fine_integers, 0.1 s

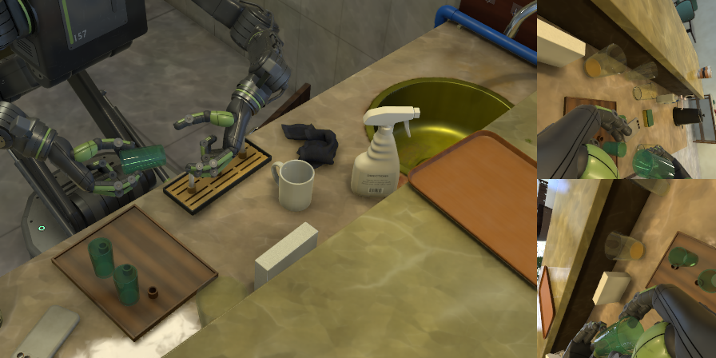R 524 -236 245, 40 91 -4, 65 -31 -69, 36, tips 16 23 124, 23 73 125, 7 74 125, -10 43 56, -22 42 51. L 566 -140 245, -42 -91 -1, -74 33 59, 64, tips 15 -7 124, 24 -86 125, 6 -86 125, -10 -40 66, -21 -39 60. Base. Camera 1336 -747 1153, -48 51 -71, 71 70 2
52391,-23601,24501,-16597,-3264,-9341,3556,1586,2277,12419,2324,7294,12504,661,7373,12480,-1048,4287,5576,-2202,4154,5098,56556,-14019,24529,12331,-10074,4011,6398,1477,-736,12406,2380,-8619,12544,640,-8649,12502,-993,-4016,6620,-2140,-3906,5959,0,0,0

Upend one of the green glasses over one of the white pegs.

52478,-23380,24588,-16271,-3095,-9462,2083,1692,4171,11927,2287,6300,12306,639,6415,12207,-1071,4319,5556,-2160,4150,5094,56597,-14525,24705,12324,-10043,4034,6441,1483,-772,12403,2378,-8638,12543,634,-8579,12504,-999,-4080,6579,-2090,-3914,5894,-2,2,2
